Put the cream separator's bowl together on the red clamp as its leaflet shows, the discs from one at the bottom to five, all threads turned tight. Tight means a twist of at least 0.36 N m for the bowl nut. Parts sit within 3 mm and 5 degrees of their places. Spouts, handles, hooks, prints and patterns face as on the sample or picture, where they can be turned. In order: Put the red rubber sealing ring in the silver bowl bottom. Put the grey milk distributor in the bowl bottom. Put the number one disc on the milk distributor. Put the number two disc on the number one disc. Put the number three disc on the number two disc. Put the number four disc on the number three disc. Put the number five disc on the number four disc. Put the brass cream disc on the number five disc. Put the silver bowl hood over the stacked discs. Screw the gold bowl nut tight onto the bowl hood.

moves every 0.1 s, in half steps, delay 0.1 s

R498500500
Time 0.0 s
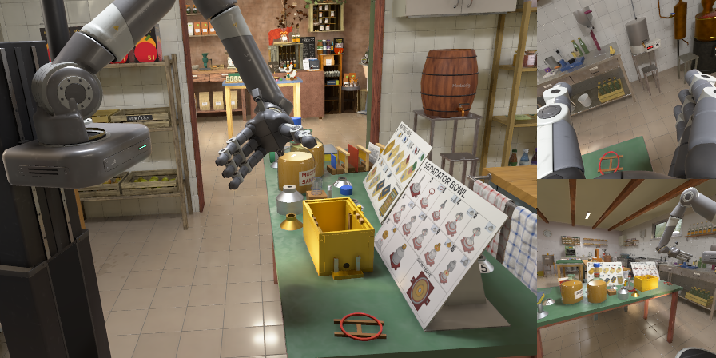C519 R497560463493518402407535513152t500408676i530590678m500590678r470590678e449462528

Ri500503499r500503499
Ri500513494r500513494
Ri500520490r500520490
Ri500528483r500528483
Ri500521485r500521485
Ri500511491r500511491
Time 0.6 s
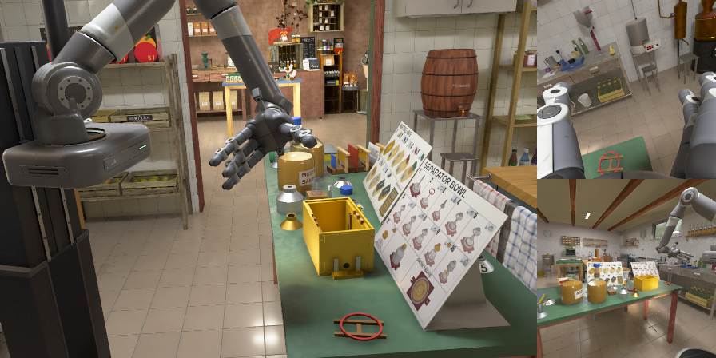C519 R498560463493518402407535513152t500407676i530616665m500590678r470616665e449462528

Ri500505496r500505496
hold
hold
Ri500505496r500505496 B500500502
B500500506
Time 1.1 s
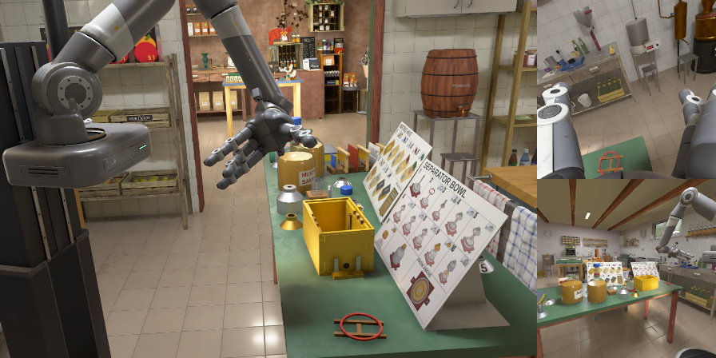C519 R498560463493518402407535513152t500407676i530621660m500590678r470621660e449462528

B500500513
R496502502 B500500519
B500500525
B500500532
R498500502 B499500539
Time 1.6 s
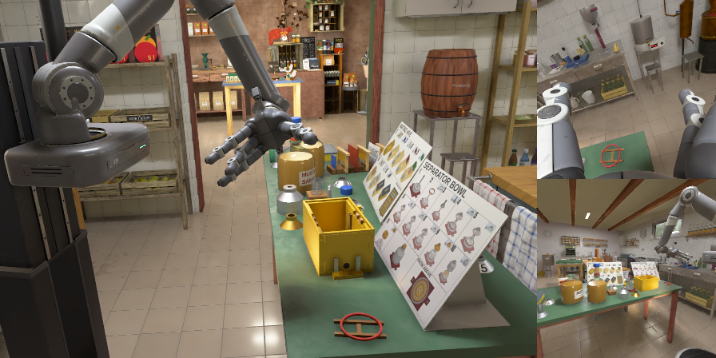C519 R499560470499518402407535508152t500407676i530625657m500590678r470625657e447462532

B499500545
B499500549
B500500552
B500500556
B501500561
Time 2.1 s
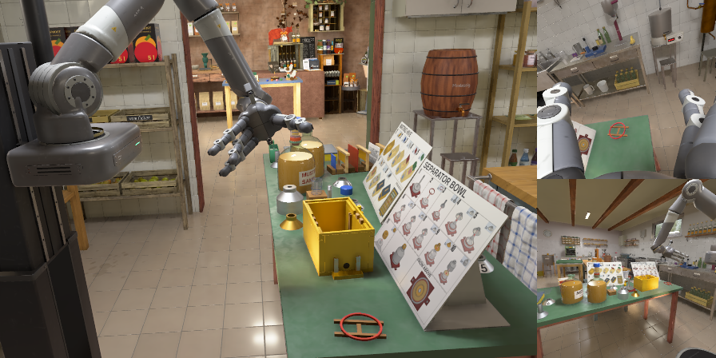C519 R498559495518518403407535489152t500407676i530625657m500590678r470625657e436463547

B501500565
R493498502 B501500569
B500500572
B500500575
B500500578
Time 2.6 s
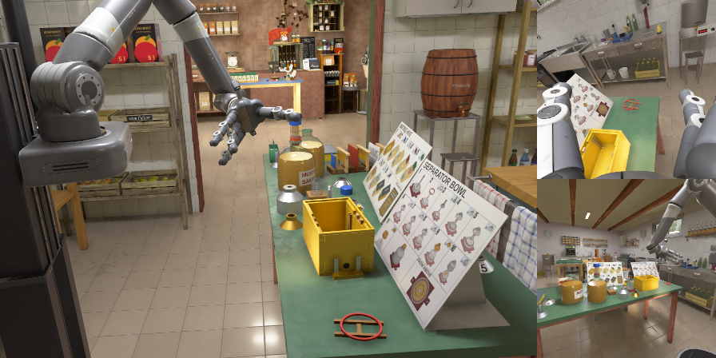C519 R493560528543518411413535465152t500407676i530625657m500590678r470625657e418464561

B500500580
B500500581
B500500582
B500500583
B500500584
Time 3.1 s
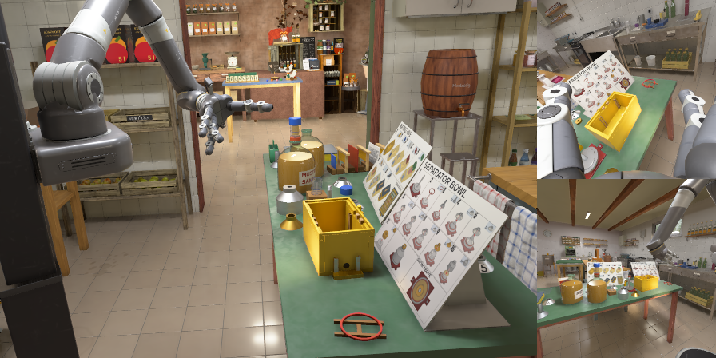C519 R477560559566518427426535442152t500407676i530625657m500590678r470625657e398464570

B500500583
R500500500 B500500582
B500500581
B500500579
B499500579
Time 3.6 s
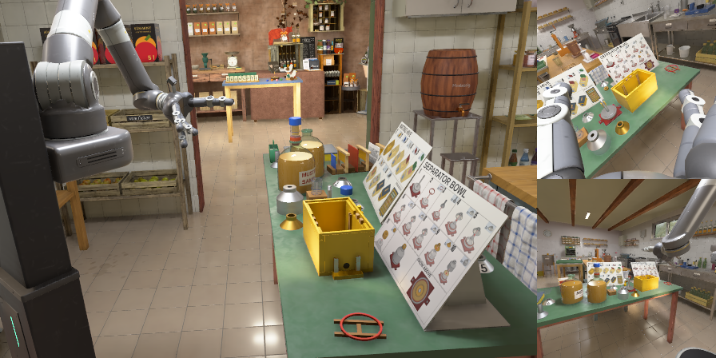C519 R449560587585518451448535422152t500407676i530625657m500590678r470625657e372464574

B500500573
B501500570
B500500567
B500500564
B500500559
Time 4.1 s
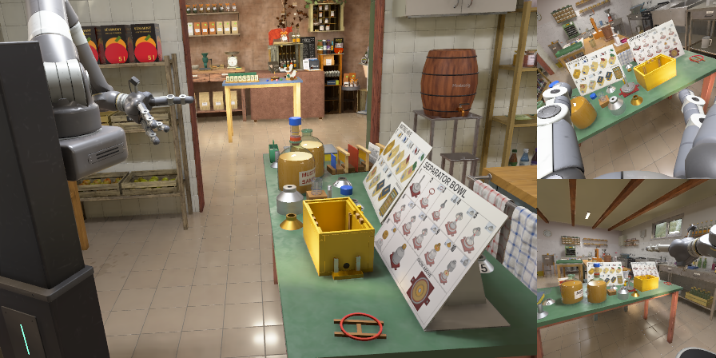C519 R416560605596518480474535410152t500407676i530625657m500590678r470625657e344465569

R501504506 B500500555
B500500550
B500500544
B500500538
B500500533
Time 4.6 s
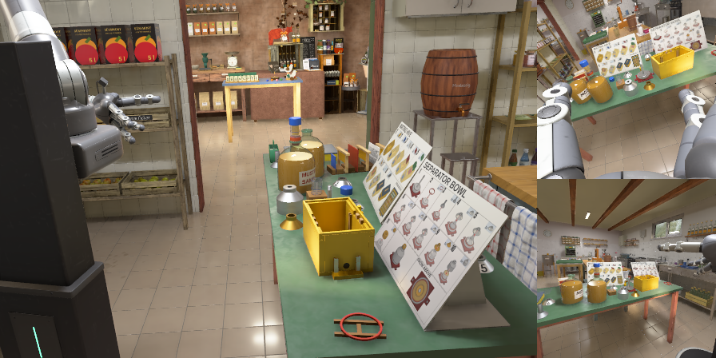C519 R394560611598518497491535407152t500407676i530625657m500590678r470625657e331465563

R502504502 B500500528
B500500522
R502502502 B500500516
B500500509
hold
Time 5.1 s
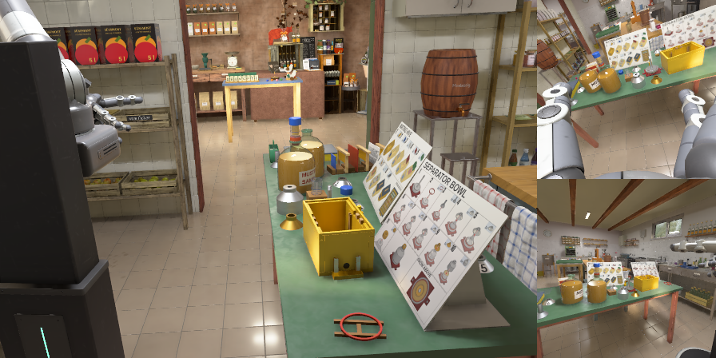C519 R381560612598518508501535406152t500407676i530625657m500590678r470625657e324464558

B504500494
R500504504 B511500484
B518500473
R503506508 B525499463
B531499454
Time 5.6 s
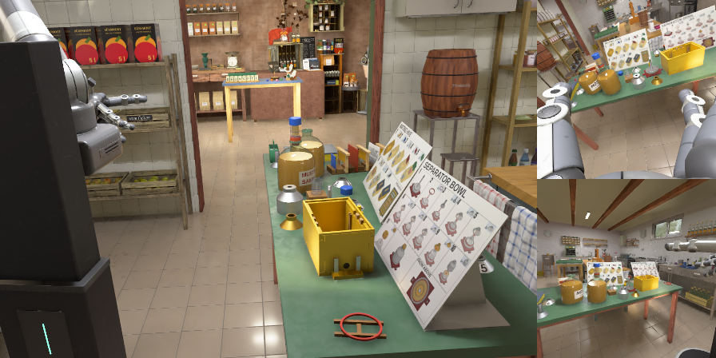C519 R386560616598518504497535406152t500407676i530625657m500590678r470625657e327465564

B536498447
R502504504 B542498439
B546497434
B549497429
B551497426
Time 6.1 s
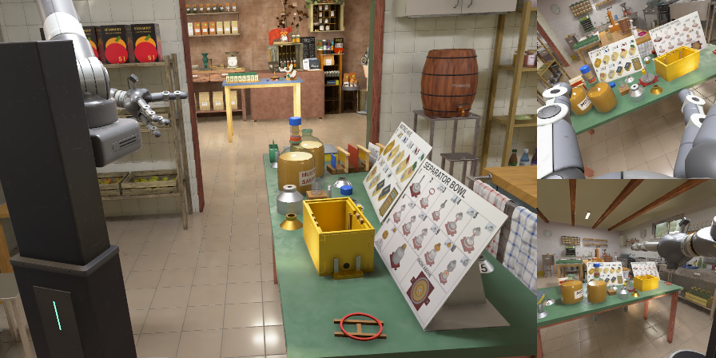C519 R423560633596518480474535410152t500407676i530625657m500590678r470625657e356465600

B553496424
B554496422
B553496425
B551496427
B548496431
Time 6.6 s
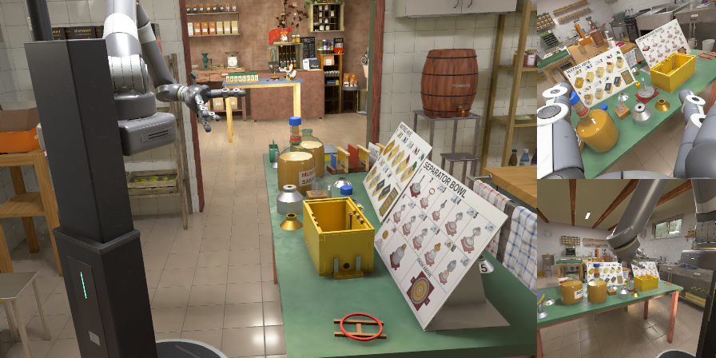C519 R466560642587518454451535420152t500407676i530625657m500590678r470625657e388463624

B546497435
B542497441
B536498449
B530498458
B524498465
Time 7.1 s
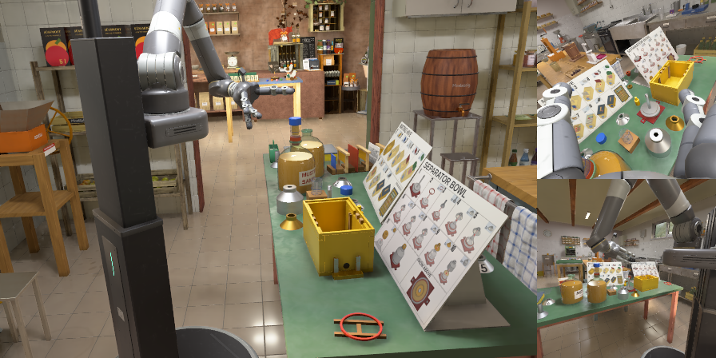C519 R508560637572518434432535435152t500407676i530625657m500590678r470625657e430462641

R493500501 B517499475
R492498497 B510499486
hold
hold
hold
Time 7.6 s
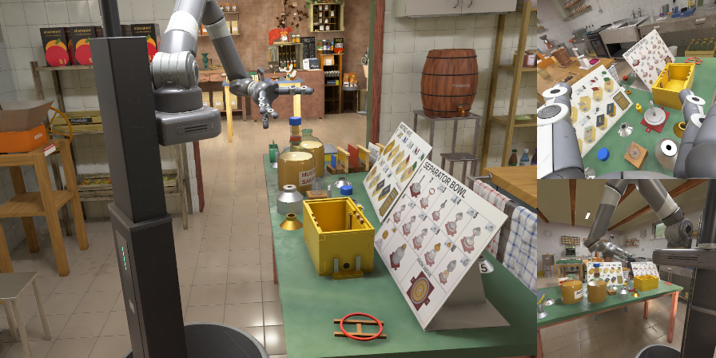C519 R518560636568518429428535440152t500407676i530625657m500590678r470625657e438462643

hold
R499502499
hold
hold
R501502482501504501500t500505500m500495500 B500500500
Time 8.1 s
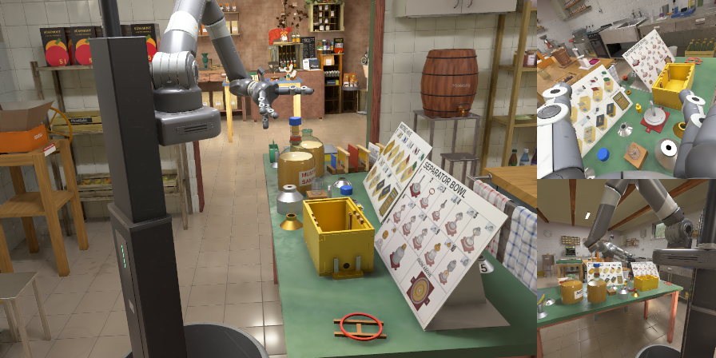C519 R518560635568518429428535440152t500407676i530625657m500590678r470625657e438462643

R505504463504510504500t500512500m500488500
R509506447507518510500t500511500m500489500
R510508438510524513500t500510499m500490499
R511512428513528512500t500508499m500490499
R514514422516530512500t500507500m500489500
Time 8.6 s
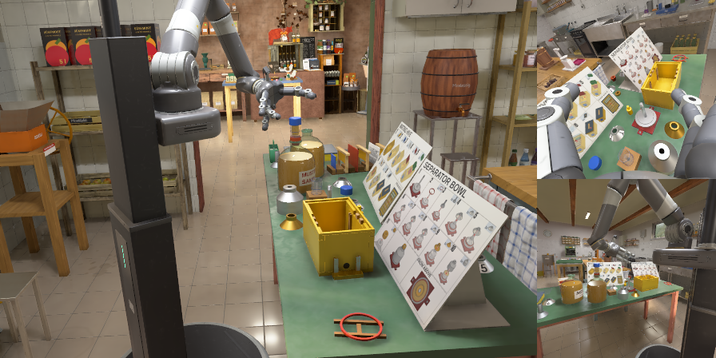C519 R520561625557526422419533452134t500420676i530625657m500577678r470625657e444459639

R515516415516532512500t500506500m500488500
R515518412517532511500t500507500m500494500
R515520409519530510500t500507500m500495500
R515522406517530508500t500508499
R515524404519530507500t500499500i500499501m500493500r500499501
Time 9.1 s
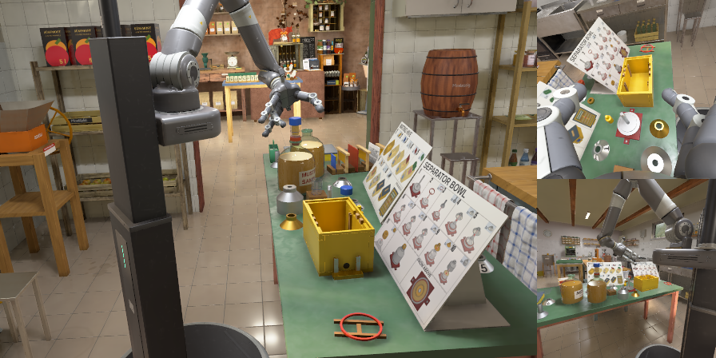C519 R524566601529543414406528483110t500430676i530625657m500563678r470625657e458453628

R516524402520530505500t500509501i500496504m500478499r500496504
R516524399520530505500t500503500i500500499m500501500r500500499
R515524398518530504500i500501499r500501499
R513524399518530501500i500504497r500504497
R515526401520528500500
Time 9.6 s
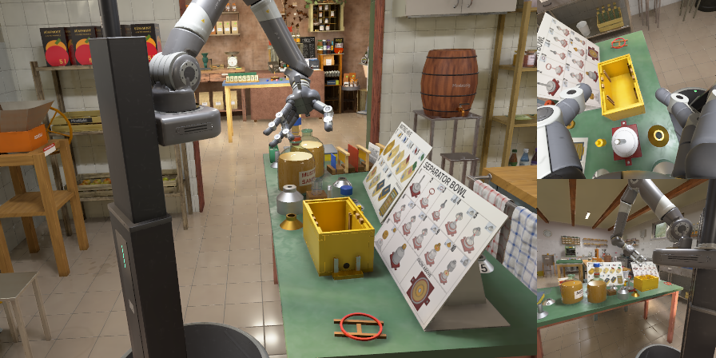C519 R529574571498560420405523519100t500436676i530621660m500559678r470621660e475451612

R516528399520528500500i500502498r500502498
R515528398520530497500
R513530399518528495500
R512530398518528495500
R512530398517528494500
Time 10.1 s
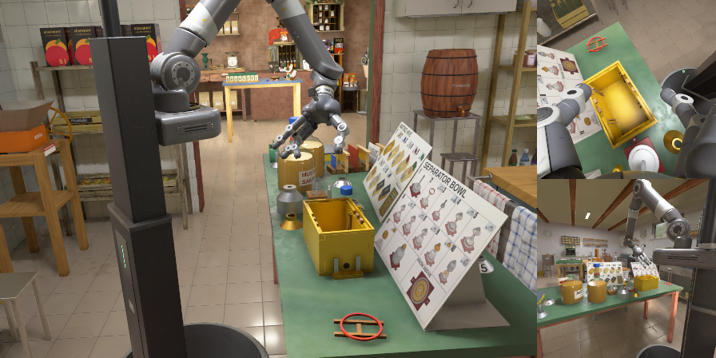C519 R533583543479573435415519549102t500436676i530625657m500561678r470625657e489453595

R513532399517528491500
R512534401517530491500
R512534401517528491500
R512534401517528488500
R511536402515530487500
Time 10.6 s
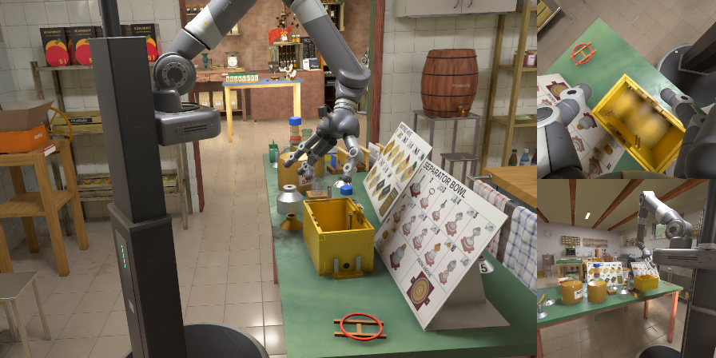C519 R537591518469583453432514571102t500436676i530625657m500561678r470625657e499458577

R509536401514530486500
R509538404514530486500
R508540405512530484500e522548416
R509542406512530484500
R509542412510530484500
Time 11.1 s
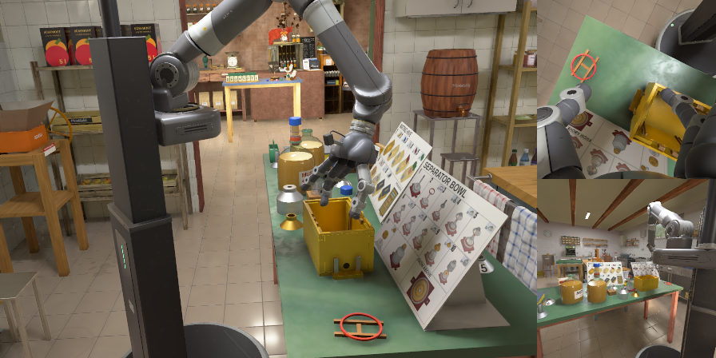C519 R540602491468591475458510590102t500436676i530625657m500562678r470625657e506468552

R507540418508530483500
R506540425507530481500
R506540433507530481500
R504542440504528482500
R506546439504528482500
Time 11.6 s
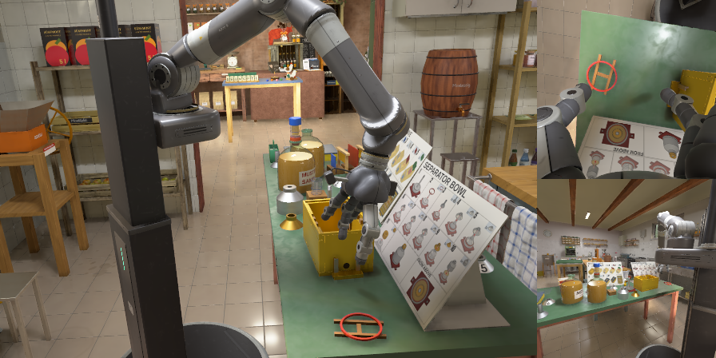C519 R543615464478597493491505599102t500436676i530625657m500562678r470625657e505484525

R504550438502530480500
R503554439502532480500
R503556450502530480500
R502558463500528480500
R501554479498522484500
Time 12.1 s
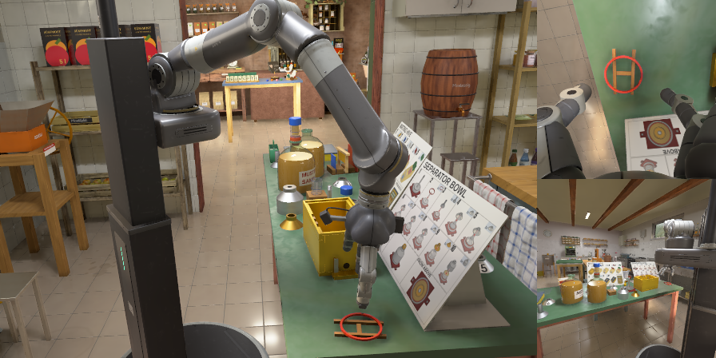C519 R545630448494600500521501598102t500436676i530625657m500561678r470625657e500498509

R500544489498514490500
R500526500
R499508504500502497500
hold
hold
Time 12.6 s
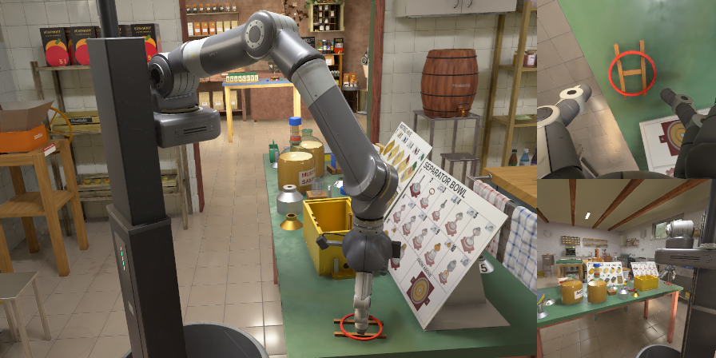C519 R546638445500600501531499595102t500436676i530625657m500562678r470625657e499502506

hold
hold
R497500506
R496500507
hold
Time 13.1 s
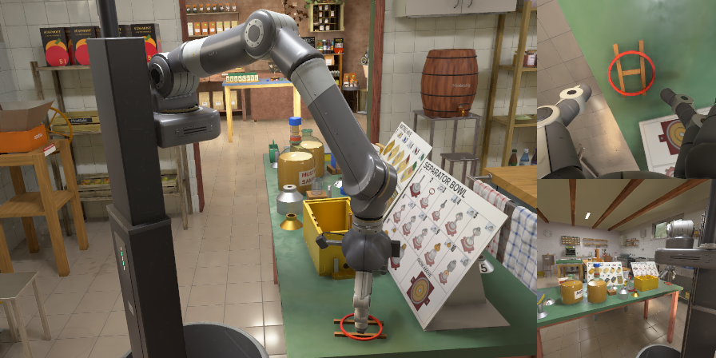C519 R546638445500600500530499595102t500436676i530625657m500562678r470625657e499501506

hold
hold
R496518510
R493536519
R493544519499500501500e516554498
R496544510e514560497
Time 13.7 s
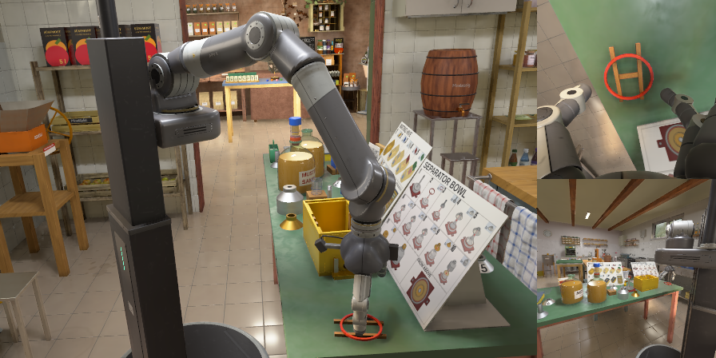C519 R545643448500600501530500595102t500436676i530625657m500562678r470625657e501505507

R496544507e507562490
R496536504e503556489
R499520501
hold
hold
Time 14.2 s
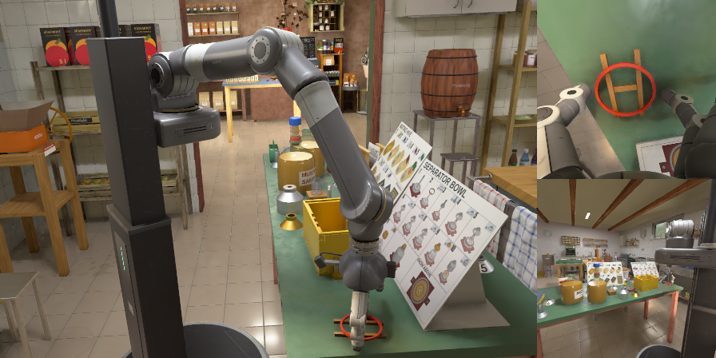C519 R545652448499600500530500595102t500436676i530625657m500562678r470625657e502511506

Rt500504500m500495500
Rt500505500
Rm500495500
Rm500494500
Rt500502500
Rm500494500
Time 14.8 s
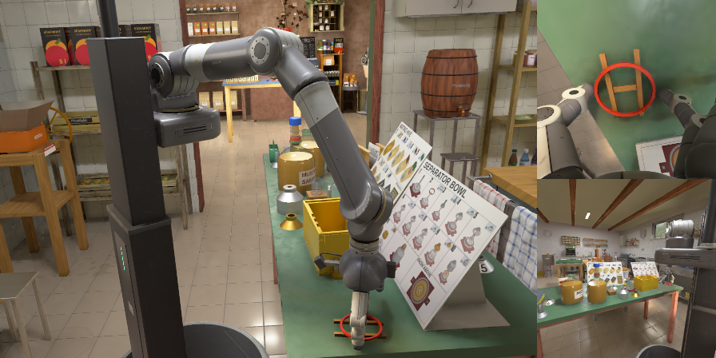C519 R545652448500600500530500595092t500441676i530625657m500556678r470625657e502511506

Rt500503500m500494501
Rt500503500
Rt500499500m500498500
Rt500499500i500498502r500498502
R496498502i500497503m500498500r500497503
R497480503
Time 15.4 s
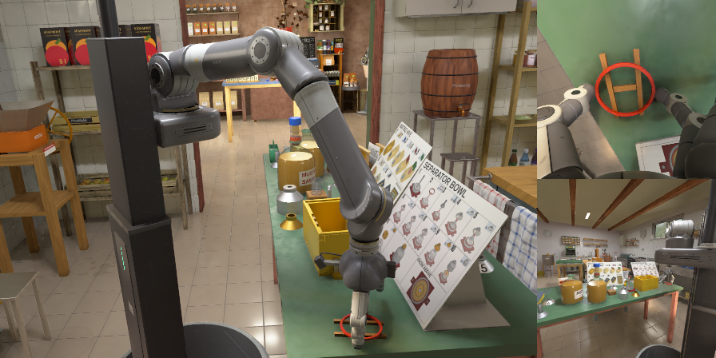C519 R545652448500600500530500595088t500442676i530624657m500552678r470624657e502511506

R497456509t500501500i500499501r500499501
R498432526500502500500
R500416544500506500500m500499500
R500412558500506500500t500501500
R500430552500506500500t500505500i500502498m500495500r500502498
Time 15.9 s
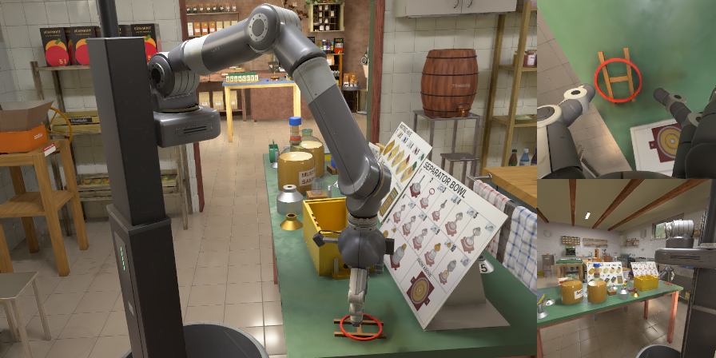C519 R545635455500600500533500594086t500442676i530622659m500550678r470622659e501490513

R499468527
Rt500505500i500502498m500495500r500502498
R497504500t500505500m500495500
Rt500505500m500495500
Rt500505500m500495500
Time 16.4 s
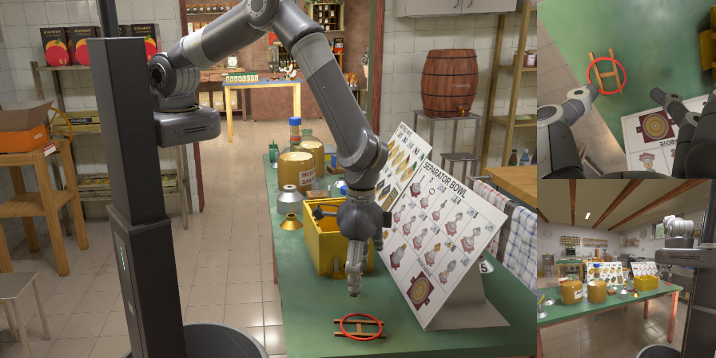C519 R545628460500600500535500594073t500448676i530622660m500544678r470622660e501486516

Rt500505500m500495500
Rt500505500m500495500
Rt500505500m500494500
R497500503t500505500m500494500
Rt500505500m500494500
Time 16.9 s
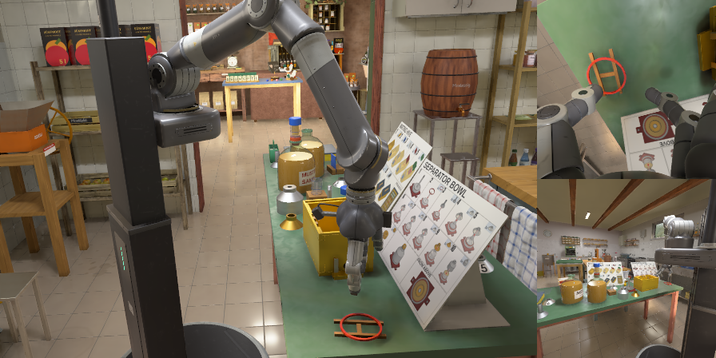C519 R545628460500600500535500594059t500454676i530622660m500536678r470622660e501486516

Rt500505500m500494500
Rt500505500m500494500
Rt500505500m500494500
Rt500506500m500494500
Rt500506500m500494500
